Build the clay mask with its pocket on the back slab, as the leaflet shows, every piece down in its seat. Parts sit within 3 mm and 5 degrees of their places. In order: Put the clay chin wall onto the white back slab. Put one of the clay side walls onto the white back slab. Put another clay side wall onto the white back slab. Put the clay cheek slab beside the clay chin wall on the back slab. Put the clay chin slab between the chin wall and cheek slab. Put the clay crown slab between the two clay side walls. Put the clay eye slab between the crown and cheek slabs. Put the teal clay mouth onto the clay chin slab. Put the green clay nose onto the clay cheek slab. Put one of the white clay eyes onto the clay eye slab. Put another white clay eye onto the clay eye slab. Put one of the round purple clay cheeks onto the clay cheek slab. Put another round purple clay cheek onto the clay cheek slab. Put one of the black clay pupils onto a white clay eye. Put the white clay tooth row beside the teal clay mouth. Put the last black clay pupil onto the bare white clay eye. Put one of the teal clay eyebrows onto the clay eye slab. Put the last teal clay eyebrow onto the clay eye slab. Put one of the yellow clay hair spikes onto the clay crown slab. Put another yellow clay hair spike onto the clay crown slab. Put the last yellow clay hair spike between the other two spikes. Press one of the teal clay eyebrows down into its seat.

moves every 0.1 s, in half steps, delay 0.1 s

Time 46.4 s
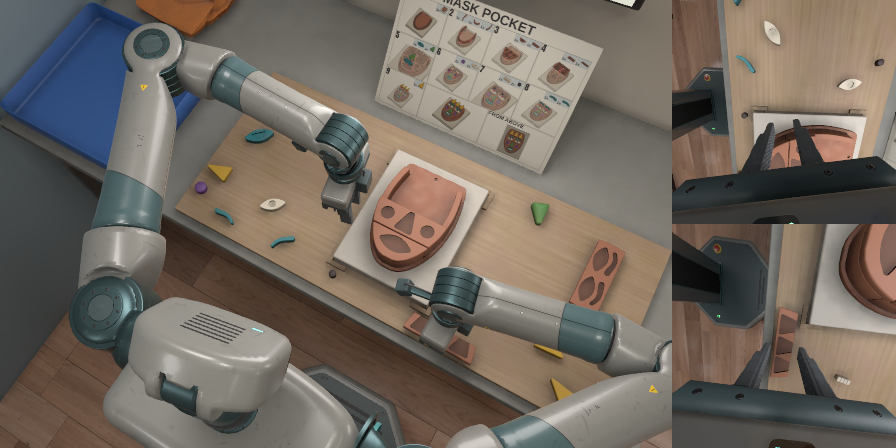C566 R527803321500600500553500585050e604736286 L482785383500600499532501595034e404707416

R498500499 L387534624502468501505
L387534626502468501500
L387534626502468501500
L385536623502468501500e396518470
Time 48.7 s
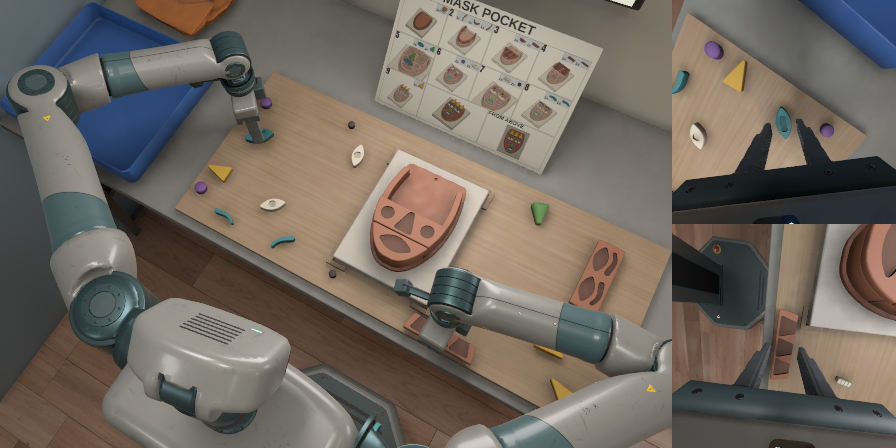C566 R527803322500600500553500585050e603737287 L429804441500600500480500598045e355716405

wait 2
R501512496
R501526496
R501534496
R501532496
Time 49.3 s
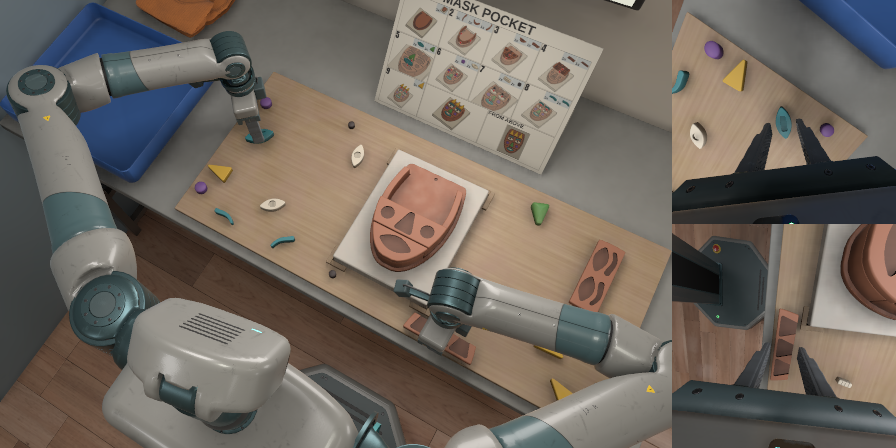C566 R527805321500600500553500585050e603738286 L429804441500600500480500598045e355716405

R501524496
R501514498
hold
R501502498500500500479
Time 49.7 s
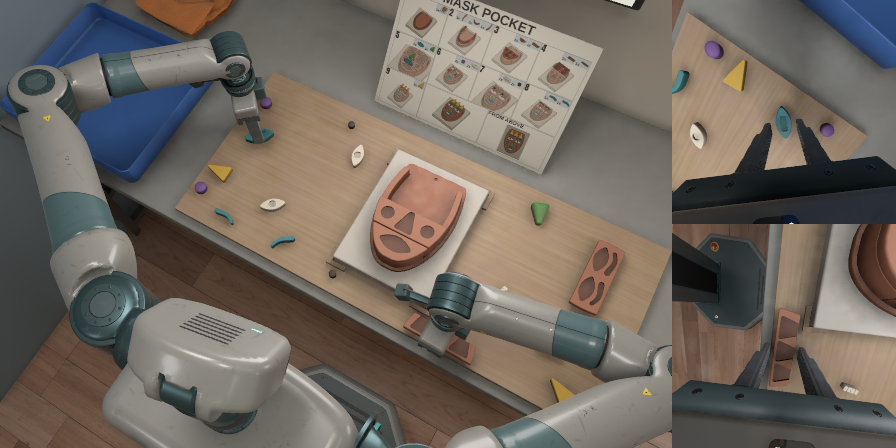C566 R527810321500600500553500585050e603741285 L429804441500600500480500598045e355716405

hold
hold
hold
R501496498
R501488498
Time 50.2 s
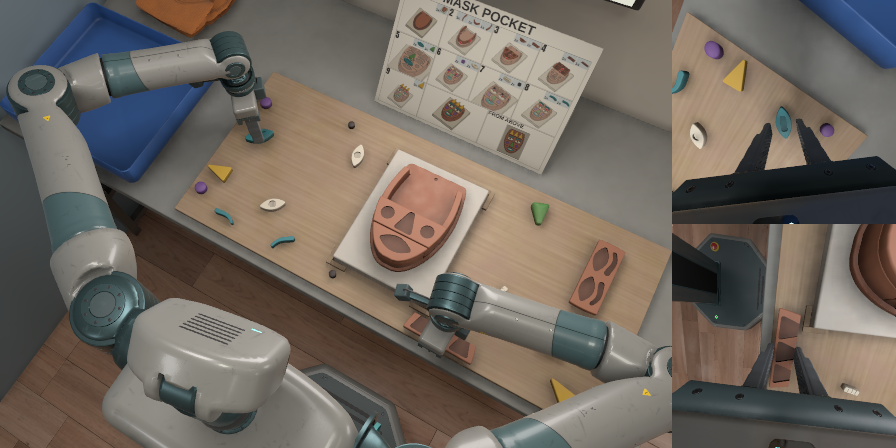C566 R527810321500600500553500585037e603741285 L429804441500600500480500598045e355716405

R500476500500500500490
R499452508e502462518
R499428521
R498402548
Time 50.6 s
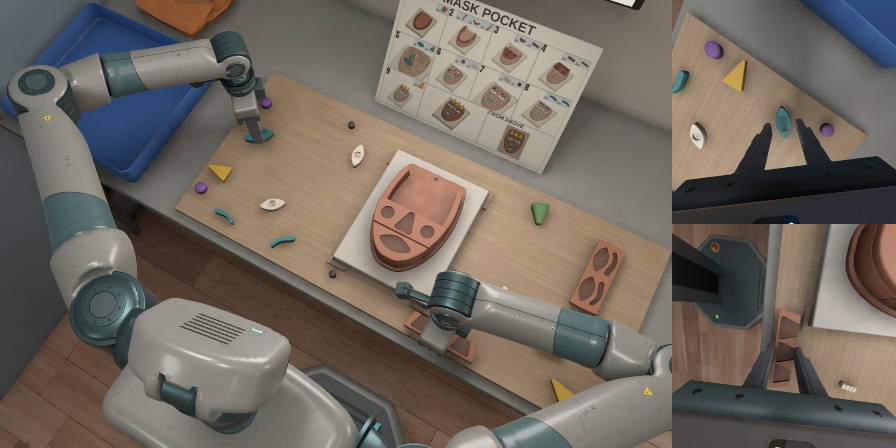C566 R527807322500600500553500585037e603739286 L429804441500600500480500598045e355716405

R497388575
R498390603500498500500
R497402624
R497434643e459452583
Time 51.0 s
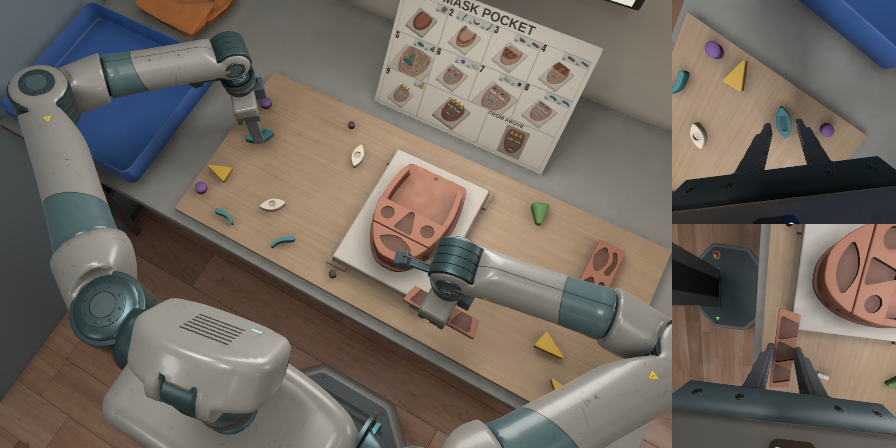C566 R527791332500600499552500585037e602727294 L429804441500600500480500598045e355716405

R497464656e454472584
R498488664e447486585
R497500668503498499500
R498502671
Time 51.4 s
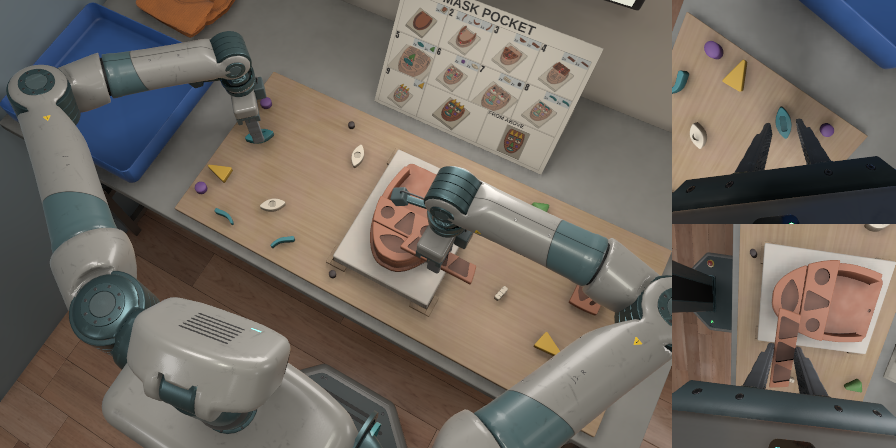C566 R526783357500600498552502585037e595721308 L429804442500600500480500598045e355716405

R499506667
R500514654504498499500
R500522635
R501528602
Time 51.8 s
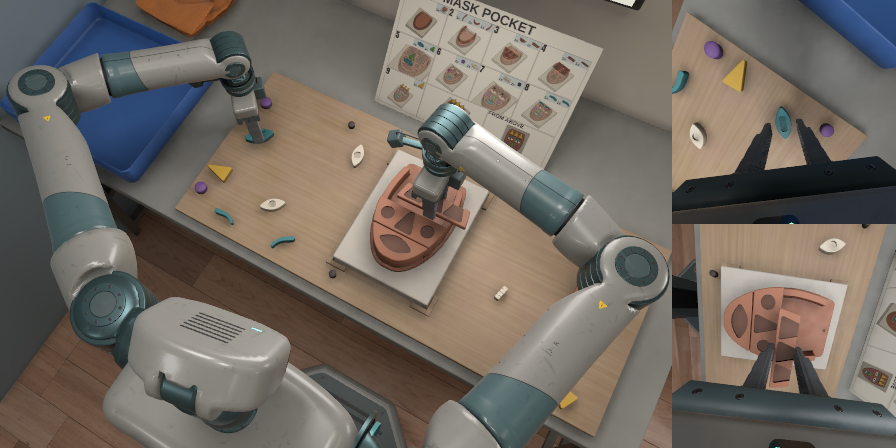C566 R525783384500600498551502586037e583721323 L429804442500600500480500598045e355717405

R502528566
R502520532
R502510511
hold
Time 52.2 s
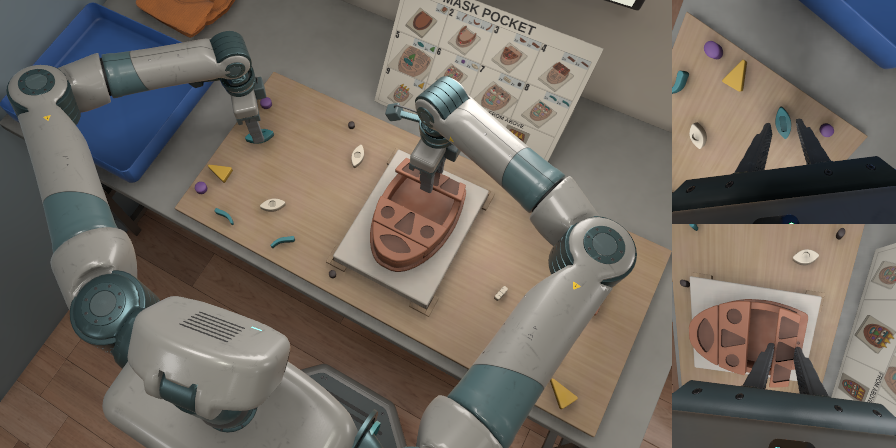C566 R525788398500600499551501586037e575723329 L429804442500600500480500598045e355717405

hold
hold
R499508497 Le509492503
R499514497
R499520497
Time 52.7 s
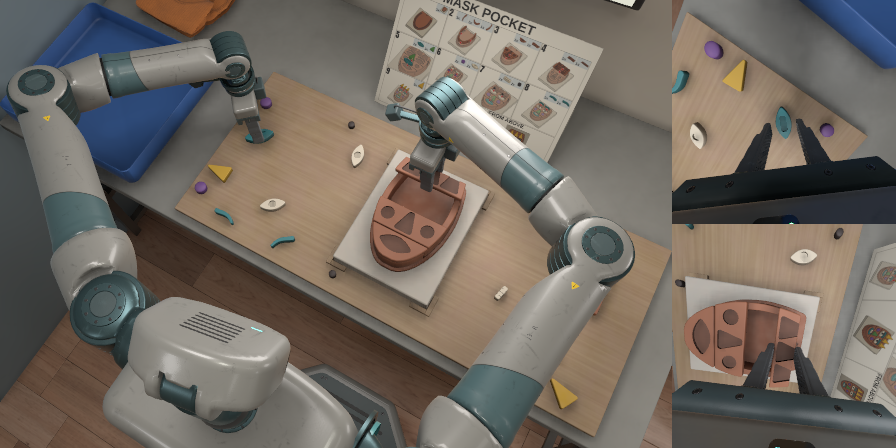C566 R525789399500600500550500586037e575723330 L429804442500600500480500598045e355716405

R501522496
R501516496
R501512498
R501510498
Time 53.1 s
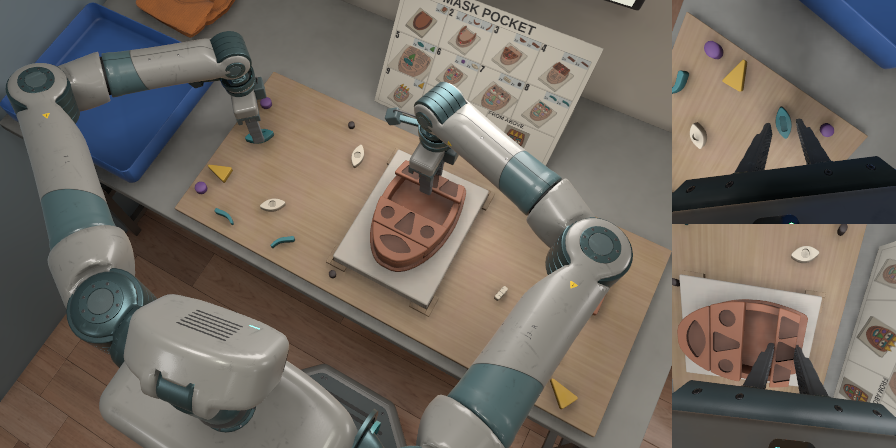C566 R525792399500600500550500586037e575724329 L429804442500600500480500598045e355715405

R501508498
R499506496
R499502496
hold
hold
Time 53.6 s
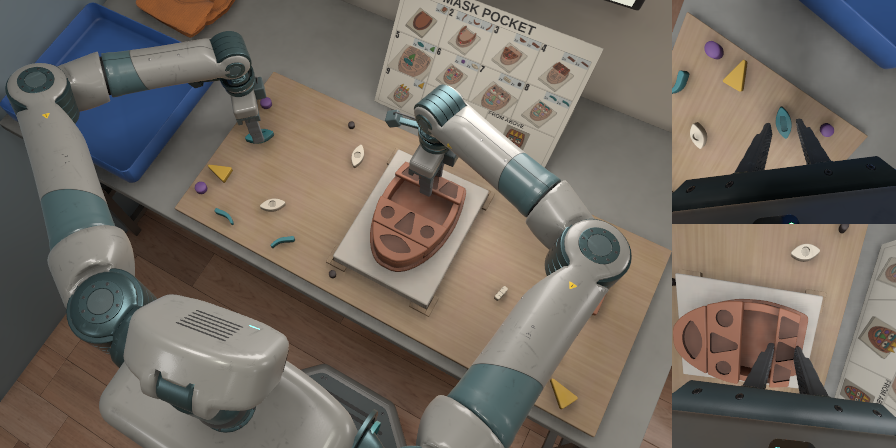C566 R525794399500600500550500586037e575725329 L429804442500600500480500598045e355715405

R501498498
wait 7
R501498496500500500510
R499500496500500500505
hold
hold
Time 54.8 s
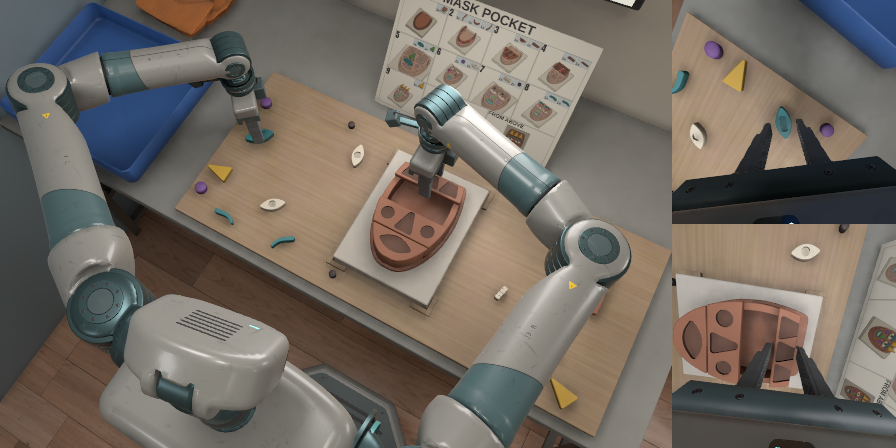C566 R525794399500600500550500586045e575725329 L429804442500600500480500598045e355715405

hold
R501490498
R503480497
R511460491
R527448482500502500500
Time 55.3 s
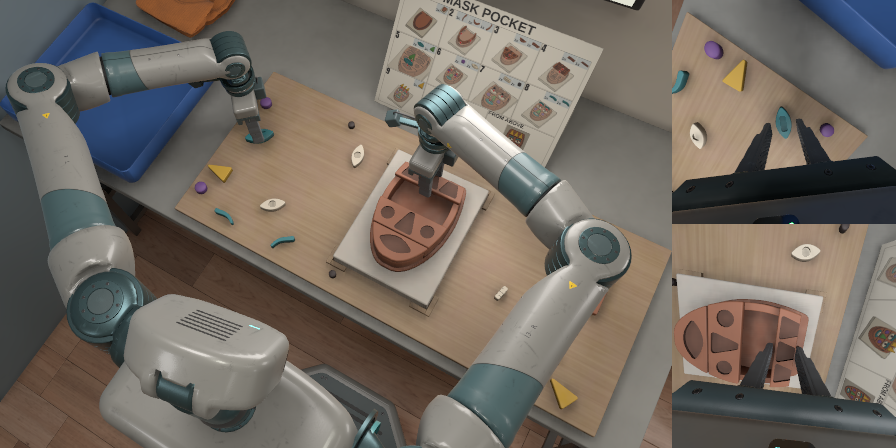C566 R525793399500600500550500586042e575724329 L429804442500600500480500598045e355715405

R564446461
R599458439
R629478422
R642496414500500500505
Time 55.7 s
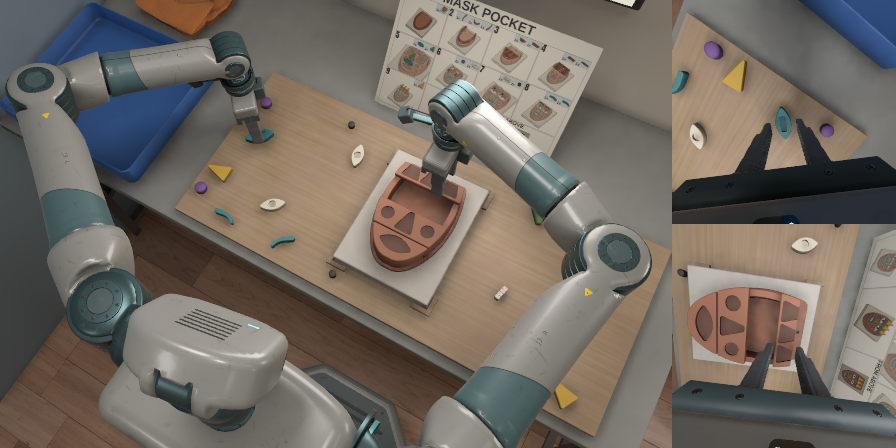C566 R533785394500600500551500586042e582720324 L429804442500600500480500598045e355715405

R646514413
R645528412500500500508
R643538412
R643542412498502499505
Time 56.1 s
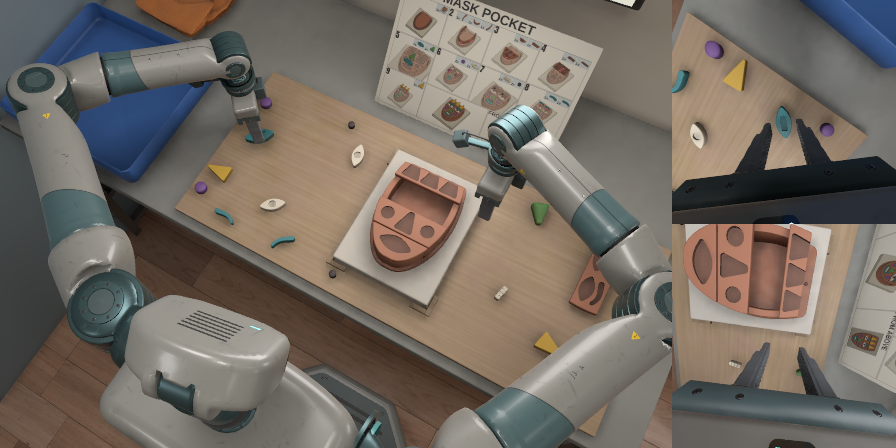C566 R557786381500600500551500586051e596721305 L429804441500600500480500598045e355715405

R645542412
R642544414500502500505
R639542415
R634540417
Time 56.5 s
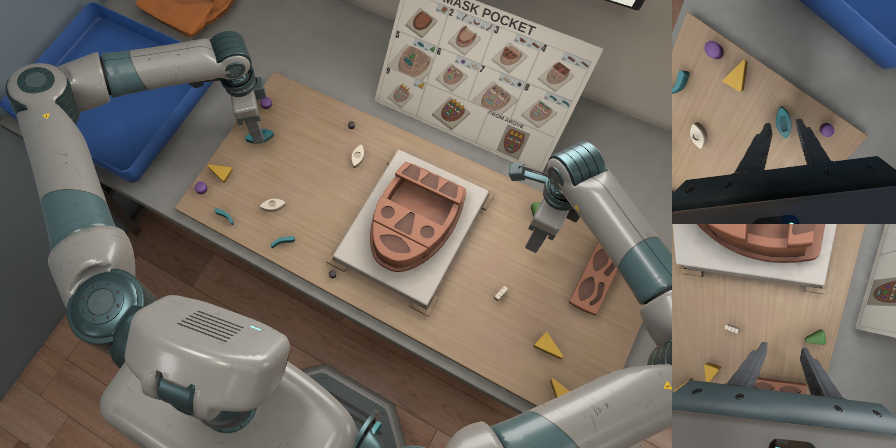C566 R580794367500600500552500586061e606724286 L429804441500600500480500598045e355715405

R618538429
R597534440e514504441
R565530459
R541524472
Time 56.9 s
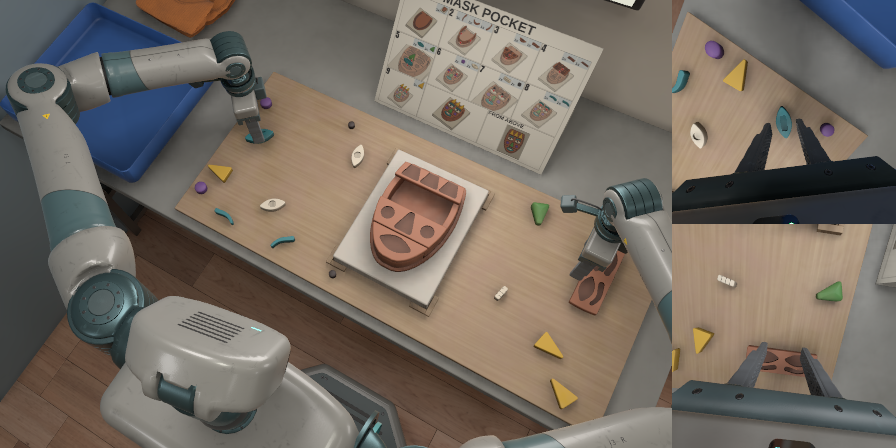C566 R600800355500600500552500585061e610726270 L430804441500600500480500598045e355715405

hold
R509506493
hold
hold
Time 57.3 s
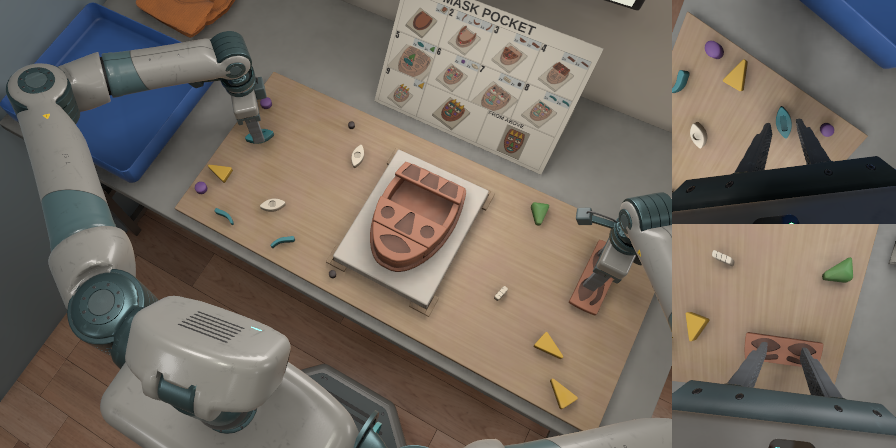C566 R605804352500600500552500586061e611726267 L430804441500600500480500598045e355715405

hold
hold
hold
R498498499
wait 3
R496506499
R494516498
R494524498
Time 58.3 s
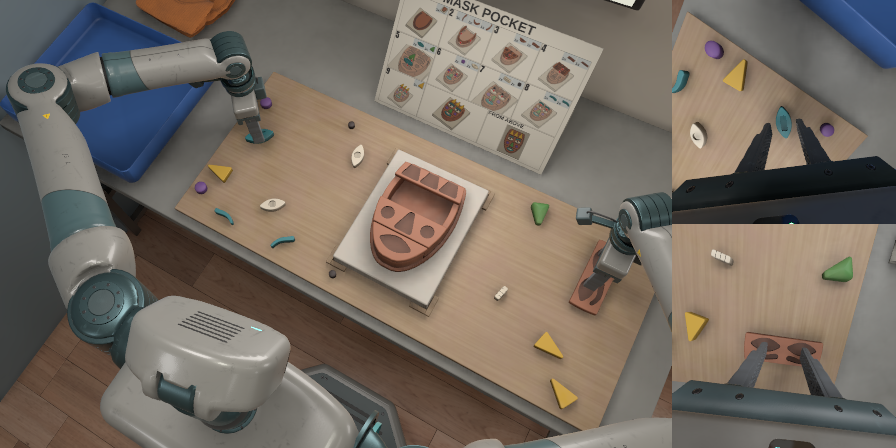C566 R605804352500600500552500585061e611726267 L430804441500600500480500598045e355715405

R496524499
R498516499
R500510500
hold
